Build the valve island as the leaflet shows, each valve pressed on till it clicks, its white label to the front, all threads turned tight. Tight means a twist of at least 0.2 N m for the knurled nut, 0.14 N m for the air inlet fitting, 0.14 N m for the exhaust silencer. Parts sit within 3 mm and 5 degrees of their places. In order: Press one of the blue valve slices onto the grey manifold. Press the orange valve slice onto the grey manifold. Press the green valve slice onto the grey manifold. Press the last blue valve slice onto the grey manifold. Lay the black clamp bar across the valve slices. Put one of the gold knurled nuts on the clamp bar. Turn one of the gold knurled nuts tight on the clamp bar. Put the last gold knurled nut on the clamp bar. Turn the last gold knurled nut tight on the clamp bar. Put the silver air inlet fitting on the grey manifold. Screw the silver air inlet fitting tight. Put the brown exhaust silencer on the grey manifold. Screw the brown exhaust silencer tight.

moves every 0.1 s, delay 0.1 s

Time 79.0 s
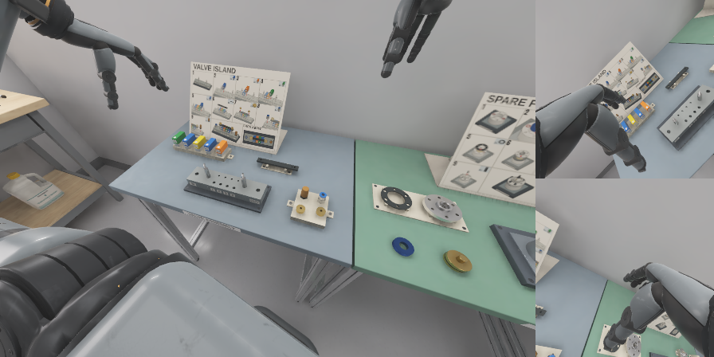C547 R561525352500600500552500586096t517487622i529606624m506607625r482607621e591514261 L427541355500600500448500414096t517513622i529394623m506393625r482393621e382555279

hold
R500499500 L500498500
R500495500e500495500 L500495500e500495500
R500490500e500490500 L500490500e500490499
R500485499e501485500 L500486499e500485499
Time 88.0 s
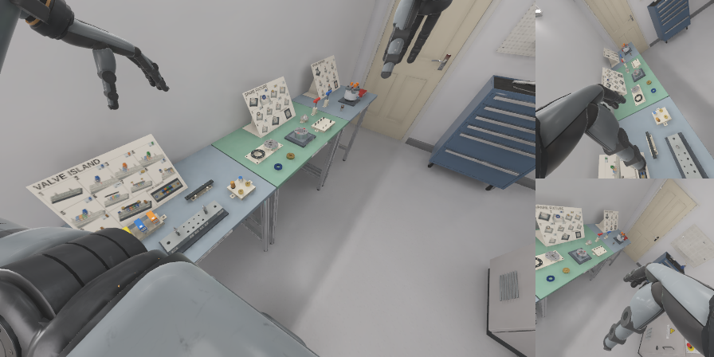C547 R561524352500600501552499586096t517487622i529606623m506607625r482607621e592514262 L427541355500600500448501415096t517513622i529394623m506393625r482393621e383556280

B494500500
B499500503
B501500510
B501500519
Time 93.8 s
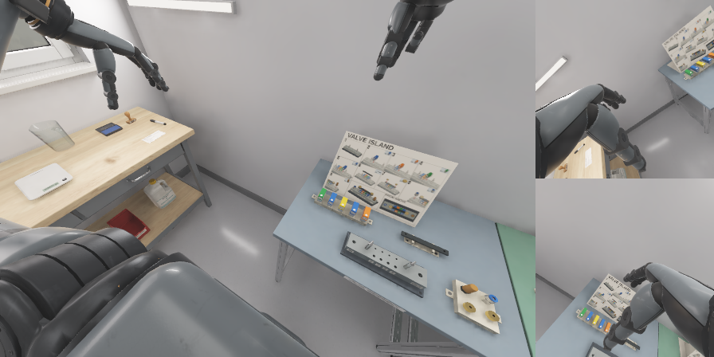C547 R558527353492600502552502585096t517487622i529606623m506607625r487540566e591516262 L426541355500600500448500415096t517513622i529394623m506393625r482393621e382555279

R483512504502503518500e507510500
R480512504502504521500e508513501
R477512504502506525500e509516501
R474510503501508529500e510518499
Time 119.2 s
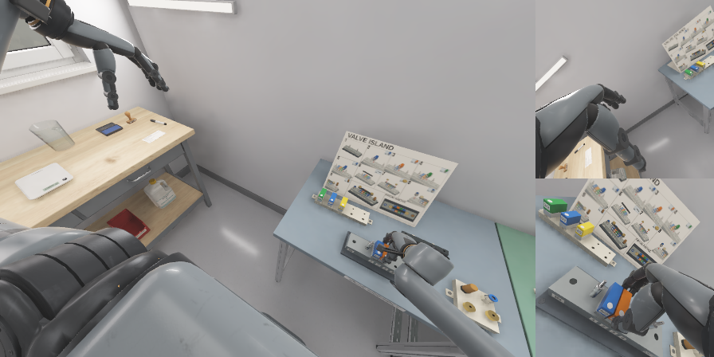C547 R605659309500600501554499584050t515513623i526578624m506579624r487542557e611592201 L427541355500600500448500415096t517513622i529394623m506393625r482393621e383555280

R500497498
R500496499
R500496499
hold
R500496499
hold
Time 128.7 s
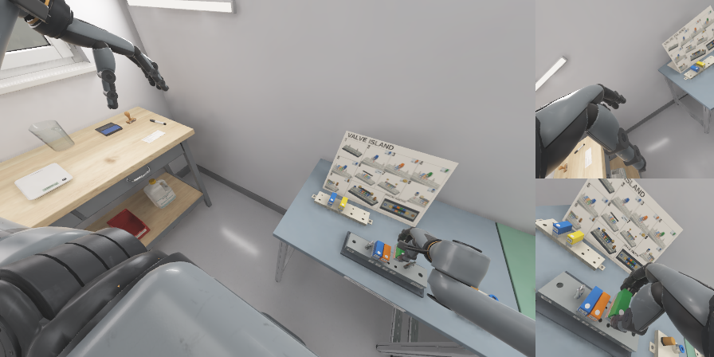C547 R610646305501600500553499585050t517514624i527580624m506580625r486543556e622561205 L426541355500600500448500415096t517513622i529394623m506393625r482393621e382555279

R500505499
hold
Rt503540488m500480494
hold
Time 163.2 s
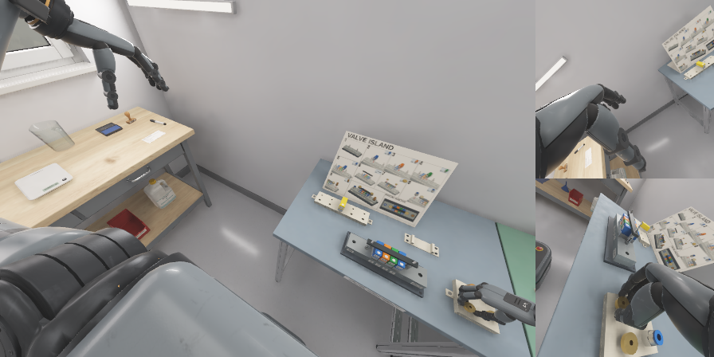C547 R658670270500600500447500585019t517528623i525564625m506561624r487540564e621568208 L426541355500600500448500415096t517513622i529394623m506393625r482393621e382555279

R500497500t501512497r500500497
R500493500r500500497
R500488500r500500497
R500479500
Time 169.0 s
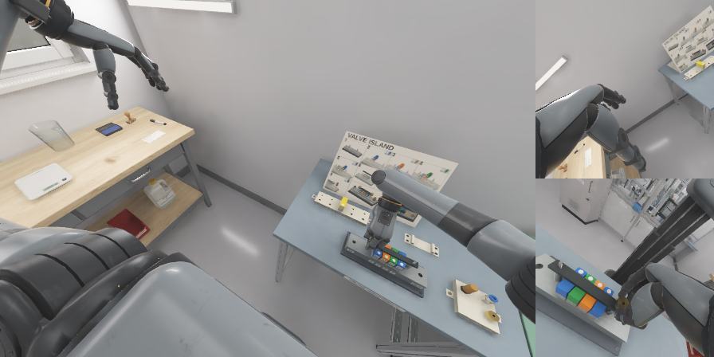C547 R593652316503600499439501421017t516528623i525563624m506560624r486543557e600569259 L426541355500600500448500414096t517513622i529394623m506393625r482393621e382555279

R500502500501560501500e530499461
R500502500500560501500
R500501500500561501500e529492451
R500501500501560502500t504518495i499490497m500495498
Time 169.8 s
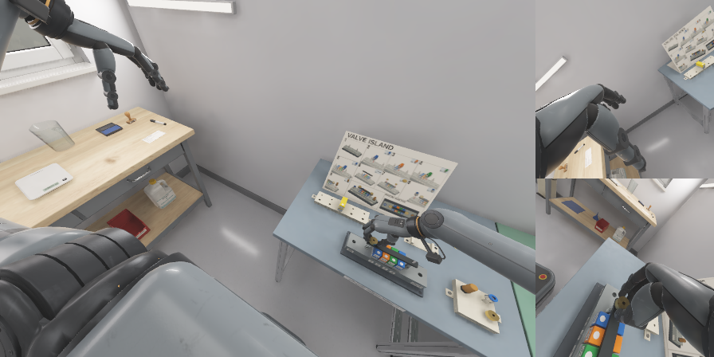C547 R593652317500600499426501567020t515526624i525564624m506561624r486543557e620562227 L426541355500600500448500415096t517513622i529394623m506393625r482393621e382555280

R499501500t501498500i500503500m500502500
Rt501496500i501506500m500507500r500499502
Rt502496499m500508500r500499505
Ri500504500r500498506
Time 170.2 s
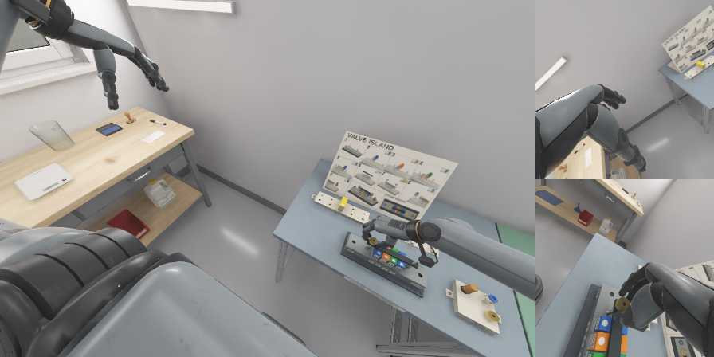C547 R593652316499600499433500575029t516522624i525568624m506566624r487542558e621559224 L426541355500600500448500415096t517513622i529394623m506393625r482393621e382555279

Rt501500500m500503500r500498506
R501499500501490500500r500499505e499509499
R502498500501472499500m500501500e495525502
R503497499501459499500t500501500r500500502
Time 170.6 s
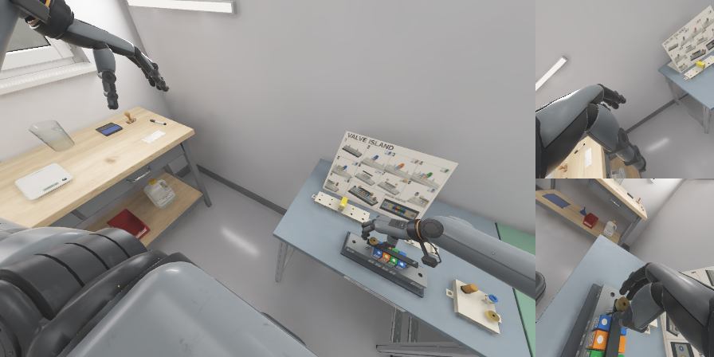C547 R593652316499600500426500567033t517521623i526571624m506571624r487540565e621560224 L427541355500600500448500415096t517513622i529394623m506393625r482393621e382555279

R502498499501450499500
R500499501500443499500t500501500
R499499502499440499500
R499499502499440499500t500502500m500498500e470503552
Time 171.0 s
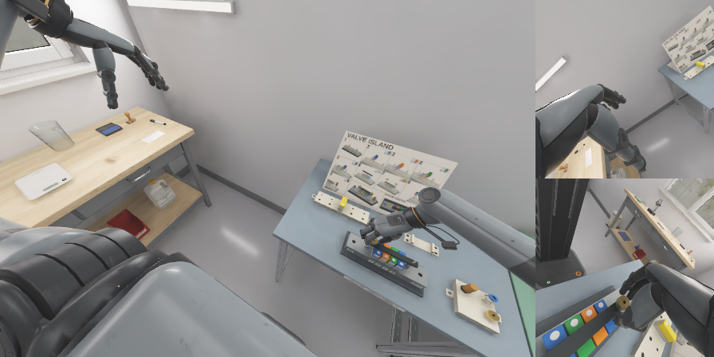C547 R593651316500600502400500497033t517522623i526571624m506571624r487540566e615570236 L426540355500600500448500415096t517513622i529394623m506393625r482393621e382555280

R499500501499441499500t500505500i500497500m500496500
R499499500499440498500m500496500
R499499499499440498500t500504500i500497500m500496500e475495530
R500499500500446498500t500504500i500497500m500496500
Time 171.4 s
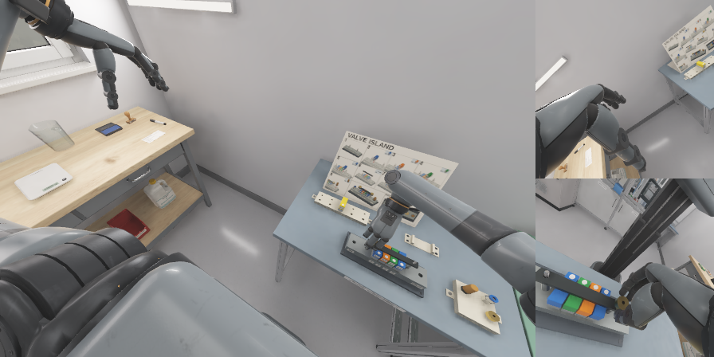C547 R593651316499600502439501421025t517526623i525568624m506567624r487540566e603571254 L426541355500600500448500414096t517513622i529394623m506393625r482393621e382555279

R500499501500484499500t500499500i500497500
R500500500499529499500t500499500i500501500m500501500
R502500499500554500500t501511497i500497499m500497498r500500499e518502481
R503500499500559500500t502523493i499490497m500490496r500500497
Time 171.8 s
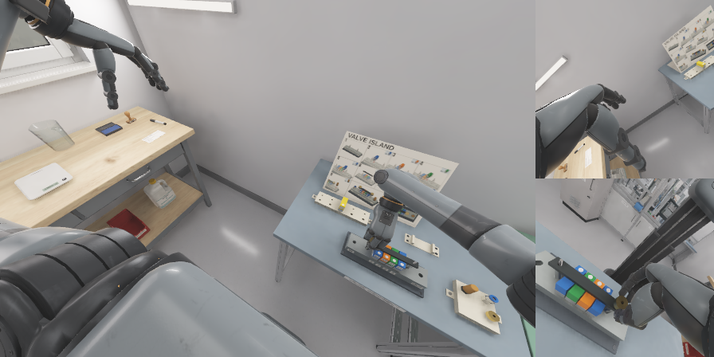C547 R593651316500600501440501420024t517526624i525567624m506565624r487540566e601571257 L427541355500600500448500415096t517513622i529394623m506393625r482393621e383555279

R502500499500560501500t504533487i499485496m500485494
R501499498500560501500t505530488r500500497e531498452
R501499498500560501500t505528489m500489496r500500497
R500499498500559501500t504521493i499489497m500491497e525488448
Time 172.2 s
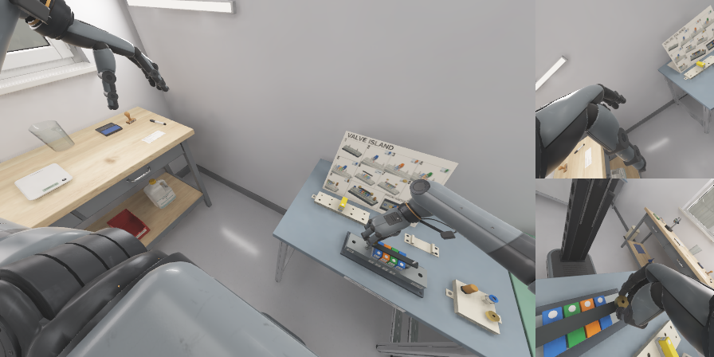C547 R594651316501600501400501495016t515531623i525565624m506562623r487540563e612571242 L426541355500600500448500415096t517513622i529394623m506393625r482393621e382555279

R500499498501554501500t501508498i500496499m500496499r500500501
R500500498501547501500t500499500i500501500m500500499e514479465
R499500498501535501500t500499500i500501500m500501500
R499500499501504500500t500499500i500502500m500501500e500506493
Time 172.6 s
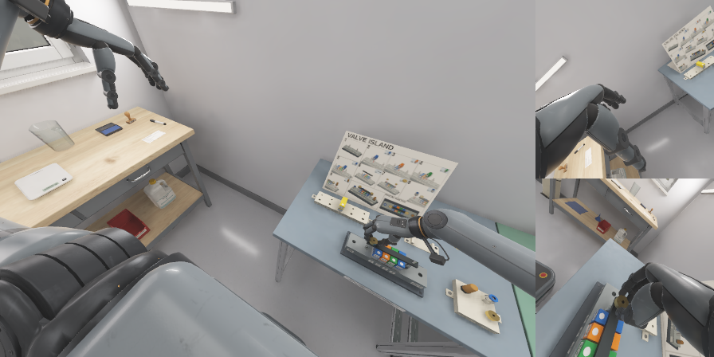C547 R594651316500600500424500565020t515529623i525567624m506564624r487540563e620565224 L427541355500600500448500415096t517513622i529394623m506393625r482393621e382555280

R499500500500473500500t501498500i500502500m500501500e493520511
R500501500500455500500t501497500i500504500m500503499
R500500501500447499500i500502500m500503499
R499500501500442499500i500500499m500503499
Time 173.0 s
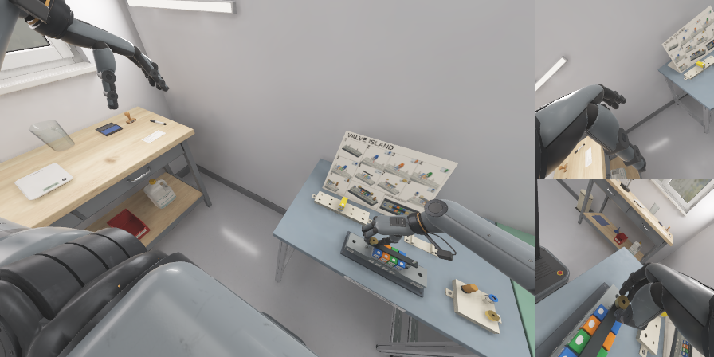C547 R594651316500600501404500529025t516527623i526570624m506566623r487540563e618569228 L426541355500600500448500415096t517513622i529394623m506393625r482393621e382555279

R498499500499440499500i500499500e473503553
R498499500499440499500t501504501i500497501m500499502r500500504
R499499501500440498500
R500500501500440498500t501499500i500495500m500497501e472496536
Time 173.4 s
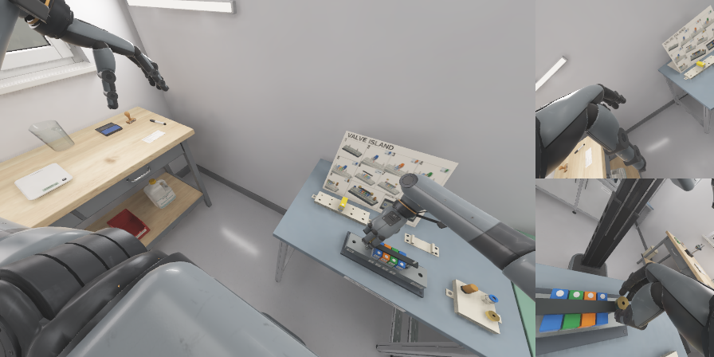C547 R593651316499600502416500445025t516527624i525569625m506568624r487540565e608572248 L427541355500600500448500415096t517513622i529394623m506393625r482393621e382555279

R499500501499440497500t500503499i500498500m500500499
R500499500499463497500t500509498i500497499m500498499r500500498
R501499500500508498500t501517496i499492498m500494498r500500497
R502500500500544499500t502524492i499488496m500490497r500500497e513501485
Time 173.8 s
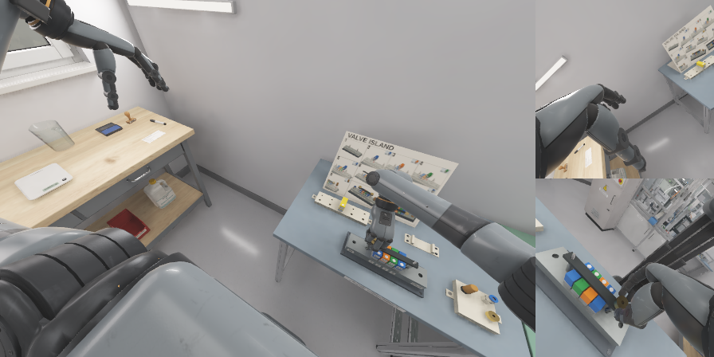C547 R593651316500600501464501407021t517528624i525566625m506566624r487540566e600572259 L427541355500600500448500415096t517513622i529394623m506393625r482393621e383555279

R502500499500558500500i499488496r500500497
R502499498500560501500t504519494i499490497m500496499r500500497e529499464
R501499498500560501500t505515496i499491498m500497499r500500497
R501499498500560500500t505513497i499493498m500498499r500500497
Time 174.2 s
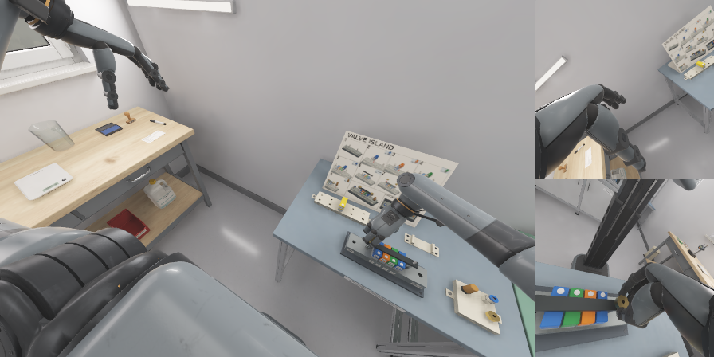C547 R593651316500600501407501463017t514531623i525565625m506562623r487540562e607572249 L426541355500600500448500415096t517513622i529394623m506393625r482393621e382555279

R500499498501560500500t505510498i499494499m500499500r500500497e527494446
R500499498501557501500t502506499i500496499r500500499
R500499497501551501500t499501500i500499500m500499500r500500502
R500500498501546501500t499499500i500500499m500500499e512483467
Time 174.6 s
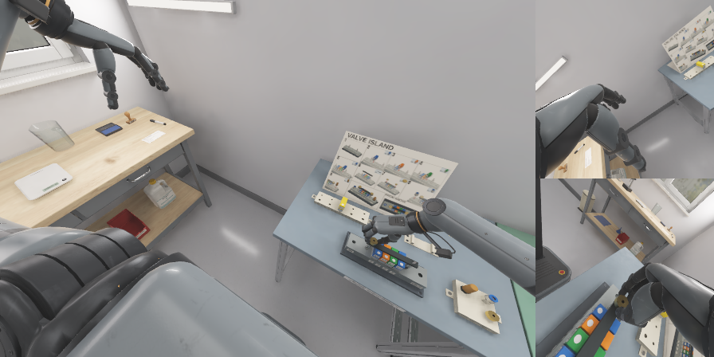C547 R594651316501600500411501545018t515530624i525567625m506563624r487540559e617570228 L426541355500600500448500415096t517513622i529394623m506393625r482393621e382555279

R499500499501519501500t500498500i500501500m500501500e504495485
R499499499501484500500t500498500i500502500m500502500
R499501500500463500500t500497500i500502500m500502500
R500501501500452500500t501494500i500504500m500506500r500500502
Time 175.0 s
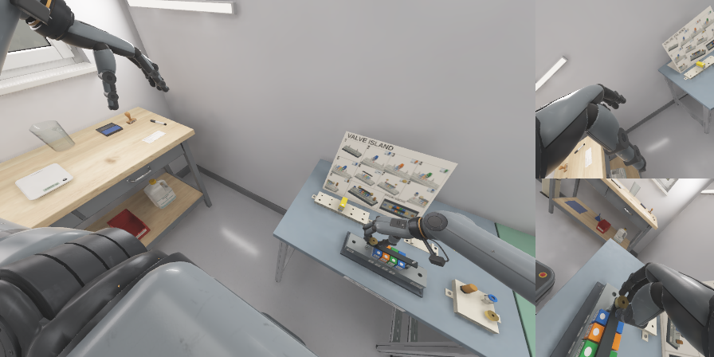C547 R594652316501600501415500553023t514528624i525569625m506565624r487540561e620569222 L426541355500600500448500415096t517513622i529394623m506393625r482393621e382556279

R499500501500445500500t502495500m500507501r500500503
R499499501500441499500i500501500m500506501r500500504
R499499501500440498500t502505500i500496500m500499501r500500504
R499499501499440498500t501507500i499494500m500495500e470497548
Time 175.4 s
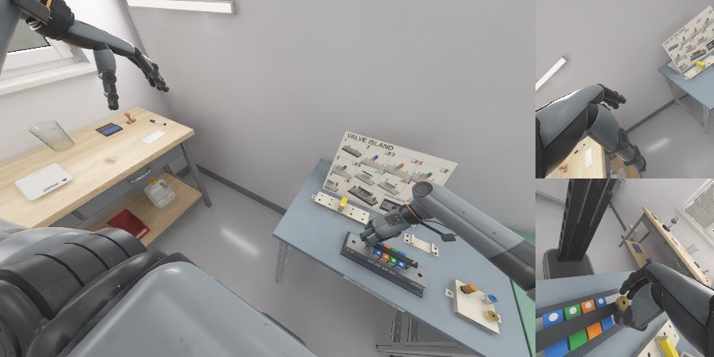C547 R593652316499600502403500476033t516523624i526571625m506572625r487540565e612574240 L426541355500600500448500414096t517513622i529394623m506393625r482393621e382556279

R499500500499440498500i499494500r500500501
R500500501500440498500t500500499m500494500
R500500500500446498500t500507498i500497499m500498499r500500499e483494521
R500499500500484498500t501514496i500494498m500496498r500500497
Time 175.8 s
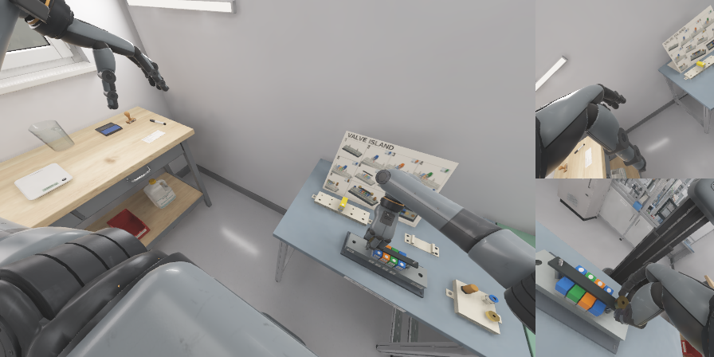C547 R593652316498600502456501410023t517527624i525566625m506565625r487540567e601573256 L427541355500600500448500415096t517513622i529394623m506393625r482393621e382555279

R501499500500529498500t502521494i499490497m500494497
R501500500500554499500t502523492i499488496m500493497r500500497
R501499499500560500500r500500497e526501469
R500499499500561501500t503520494i499488496m500494498r500500497
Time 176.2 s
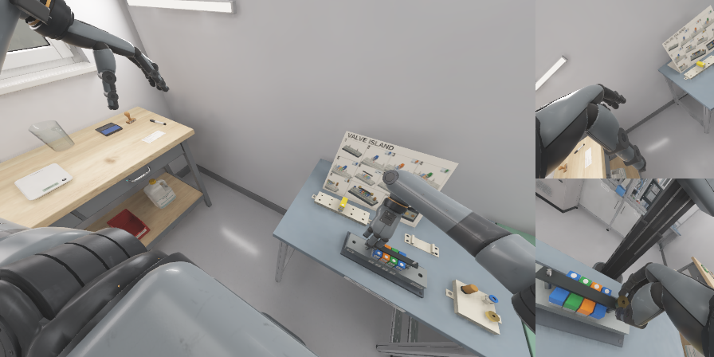C547 R593652316500600501424501435017t516530623i525565625m506563623r487540563e602573254 L426541355500600500448500415096t517513622i529394623m506393625r482393621e382555279

R500499499500561501500t503519494m500495498r500500497
R500499499500560500500t503517495i499489497m500495499r500500497e528496447
R500499499500560500500t503513496i499493498m500497499
R500499499501555501500t501505499i500497499m500499499r500500501
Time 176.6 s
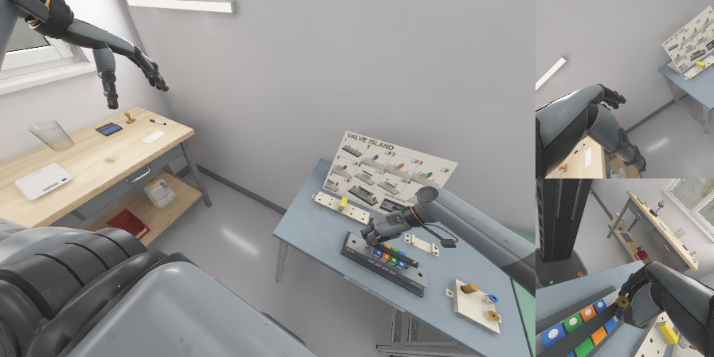C547 R594651316501600500401501516018t516530623i525565625m506563623r487540559e614573236 L426541355500600500448500415096t517513622i529394623m506393625r482393621e382555279

R501499499501549501500t500499500i500500499m500500499
R500499499501535501500i500501500m500501500
R500499500501502500500t500498500i500501500m500501500
R500499501501472500500t500498500i500501500m500502500e493512516
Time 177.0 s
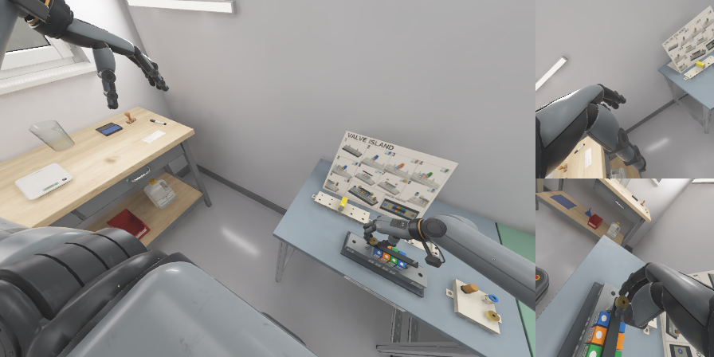C547 R594651316500600500426500568021t515529623i525568625m506565623r487540561e620569220 L427541355500600500448500415096t517513622i529394623m506393625r482393621e382555280

R500500501500455500500t500494500i500504500m500504500r500500501
R499501501500446500500t501495500m500506501r500500503
R499500501500442499500t501496500i500502500m500505501r500500504
R499499501500441499500m500502501r500500504
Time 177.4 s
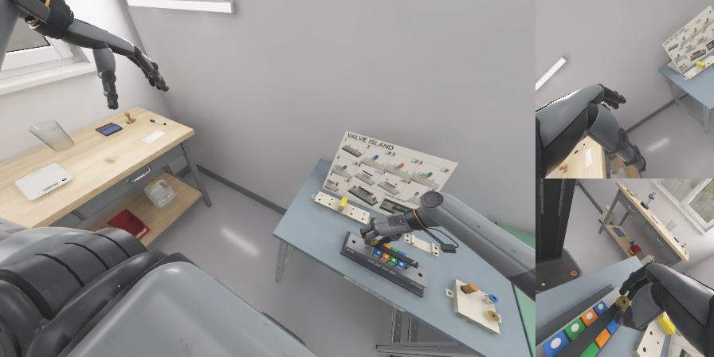C547 R593652316500600501400500506031t516524623i526571625m506570624r487540563e615574232 L426541355500600500448500415096t517513622i529394623m506393625r482393621e382555279

R499499501500440499500r500500503e472493552
R499499501499440498500
R501499501500440497500e474491537
R500500500500440497500
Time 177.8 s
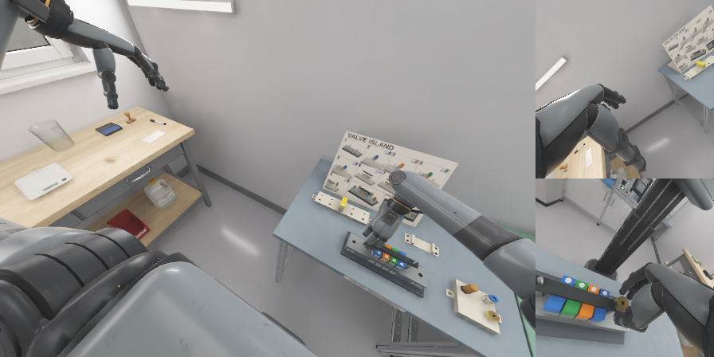C547 R593651316499600501432500427032t516523623i526571625m506571624r487540566e604574252 L427541355500600500448500414096t517513622i529394623m506393625r482393621e382555279

R501499500500453498500
R501500500499477498500
hold
hold
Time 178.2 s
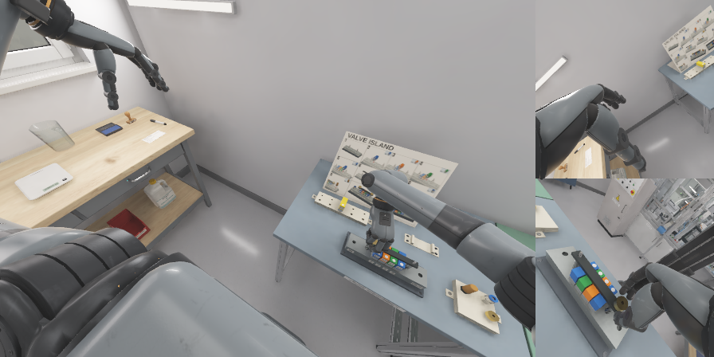C547 R593652316500600501479501402033t516522623i526571625m506571624r487540566e599572259 L427541355500600500448500415096t517513622i529394623m506393625r482393621e382556279

hold
hold
R499499500501499500500t500502500i500497500m500497500
Rt500504500i500495500m500495500
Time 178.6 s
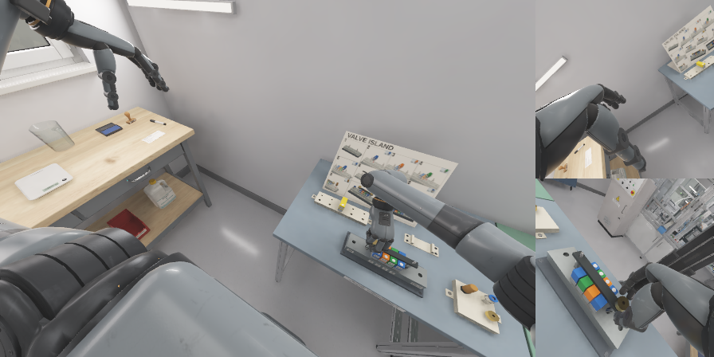C547 R593652316500600501478501402032t516523623i526571625m506571624r487540566e598572259 L426541355500600500448500415096t517513622i529394623m506393625r482393621e382556279

R500500500m500495500
R501500500500505500500t500503500i500496500m500495500
R501500500500525500500t500503500i500497500m500497500
R501500500500546500500e511502488
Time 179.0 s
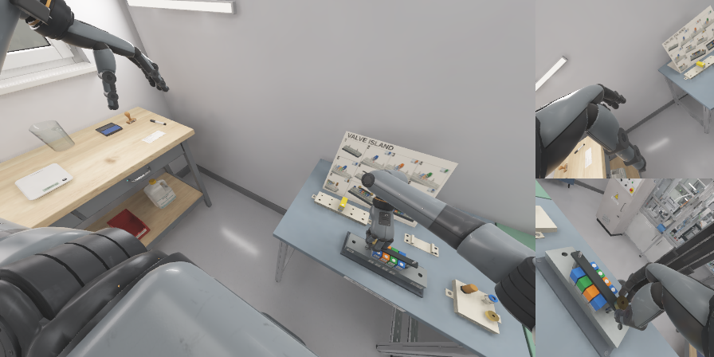C547 R593652316501600502472502404023t516526623i525566625m506565624r487540566e599572259 L426541355500600500448500415096t517513622i529394623m506393625r482393621e382556279

R501501499500557501500t501505499i500496499m500497499
R501500500501559502500t502518495i499490497m500491496r500500498
R501500500501560502500t504528490i499485495m500487494r500500497e529501458
R501499499501560501500t503524491i499487495m500489495r500500497
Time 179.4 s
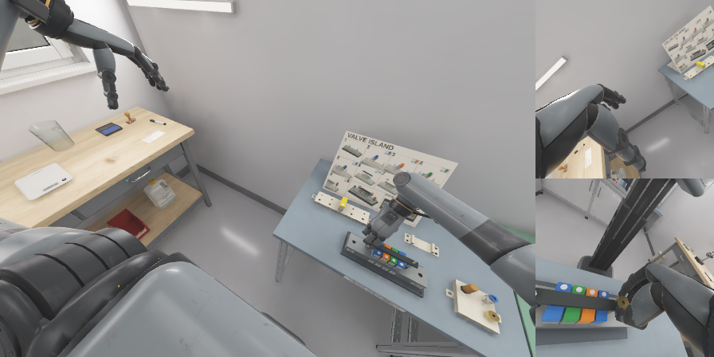C547 R593652316501600501410501455018t516529623i525565624m506562624r487540565e606574250 L426541355500600500448500415096t517513622i529394623m506393625r482393621e382555279

R500499499501559501500t503522493i499486496m500489496r500500497
R500499499501558501500t502515495i499490497m500492497e523493448
R500499499501553501500t501505498i500497499m500497499r500500501
R501499499501548501500t501500500i500501500m500501500
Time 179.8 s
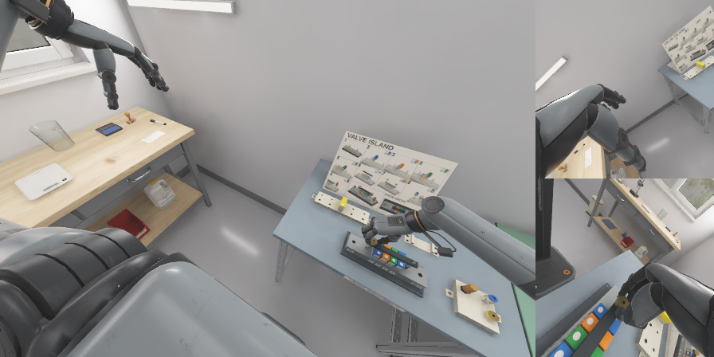C547 R594652316501600500408501539018t516530623i525565624m506562624r487540562e617572229 L426541355500600500448500415096t517513622i529394623m506393625r482393621e382555279

R500499500501531501500t500499500i500501500m500501500
R500499500501497501500t500499500i500501500m500501499
R500500500501468500500t500498500i500502500m500502499e492514519
R499501501500453499500t500496500i500504500m500504500
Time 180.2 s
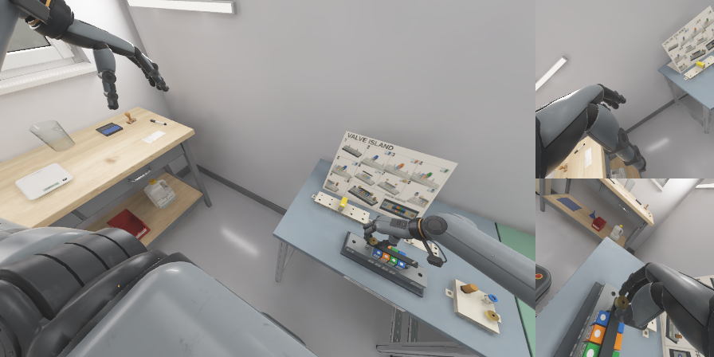C547 R594651316500600501419500558022t516528623i525568625m506565624r487540564e620570221 L427541355500600500448500415096t517513622i529394623m506393625r482393621e382555280

R499501501500446499500m500504500
R499499501500441499500m500504500r500500501
R498499500499440499500t501499501i500499500m500501501r500500503
R498500500499440498500t501504501i499495500m500497501e472495552
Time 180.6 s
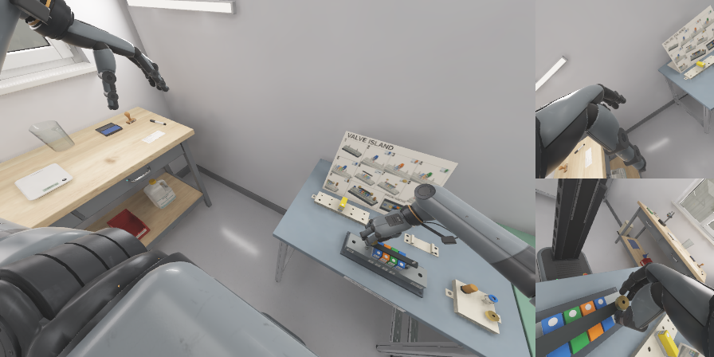C547 R593652316500600502402500482030t516524623i526571625m506570624r487540564e612575237 L426541355500600500448500414096t517513622i529394623m506393625r482393621e382555279

R499500501499440498500
R500499501499440498500t500502500i500497500m500498500
R500499500499441498500t501510498i500495499m500496499r500500499
R500499500500471498500t502519494i499491497m500492496r500500497
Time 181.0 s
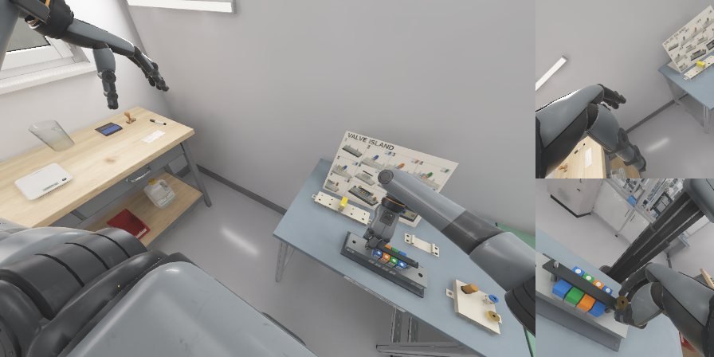C547 R593652316499600502451501413024t517527624i525567625m506567625r487540567e601574255 L426541355500600500448500414096t517513622i529394623m506393625r482393621e382555279

R500500499500517499500t502524492i499489497m500490496e504499496
R501500499500548499500t502520493m500493497r500500497
R502500498500559500500t503520493i499488496m500494498r500500497
R501499498500560501500t503518494i499489497m500495499r500500497e529502461
